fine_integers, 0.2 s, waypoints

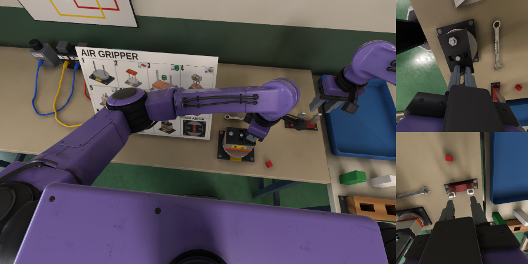R 484 -361 132, 0 0 -100, 0 -100 0, 38. L 368 -143 115, 0 0 -100, 92 -40 0, 12. Base. Head 6 66. Camera 109 6 679, 41 4 -91, 10 -99 0
48377,-36119,13193,-31385,-33,5,3831,36771,-14251,11502,-26255,-17236,-16,1195,0,0,0,1023,11499

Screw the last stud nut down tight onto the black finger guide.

48409,-36176,13244,-31388,-32,9,3831,36769,-14246,11511,-28424,-13442,0,0,0,0,2,1016,11492
